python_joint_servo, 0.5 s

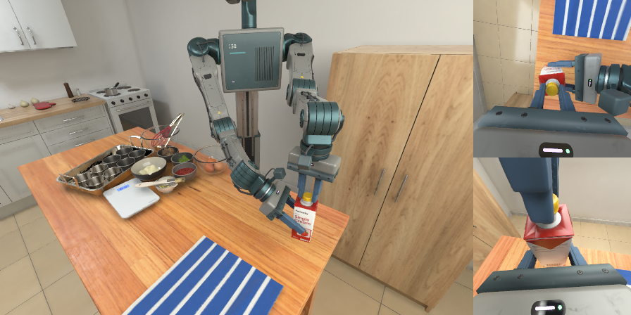R joints 42 -12 52 39 -62 -63, 800 45 1029, 42 72 -56, 87 -50 0, 55. L joints 69 -15 29 -5 -98 152, 803 49 1128, 0 0 -100, -66 -75 0, 26. Torso joints 928. Camera 1231 -158 1504, -87 5 -50, 8 100 -4
right.servo_j([0.725, -0.212, 0.914, 0.675, -1.090, -1.107])
right.gripper.move(0.055)
left.servo_j([1.205, -0.262, 0.508, -0.094, -1.715, 2.646])
left.gripper.move(0.026)
torso.move(0.928)

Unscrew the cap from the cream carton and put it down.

right.servo_j([0.721, -0.211, 0.922, 0.676, -1.093, -1.105])
right.gripper.move(0.052)
left.servo_j([1.217, -0.260, 0.519, -0.095, -1.745, 2.635])
left.gripper.move(0.000)
